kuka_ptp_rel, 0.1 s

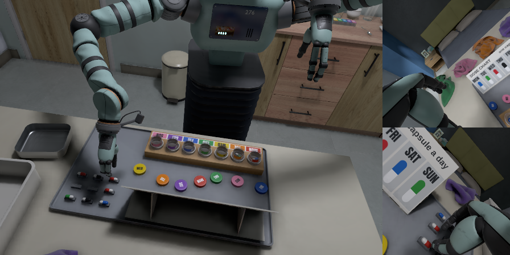R joints 53 73 -58 94 67 -59 70, 570 -377 72, 0 0 -100, 99 -15 0, 11, tips 13 22 105, 13 56 106, 5 37 62. L joints 122 65 -80 113 118 -99 107, 474 106 391, 0 0 -100, -100 0 0, 81, tips 13 10 103, 18 -89 104, 3 -90 105. Torso joints 246. Base. Camera 1042 -196 721, -71 5 -70, 0 100 7

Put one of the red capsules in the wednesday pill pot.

R: PTP_REL {A1 -1.11, A2 -0.74, A3 -0.21, A4 -1.06, A5 -1.11, A6 2.12, A7 -1.69}
R: GRIP(11.5)
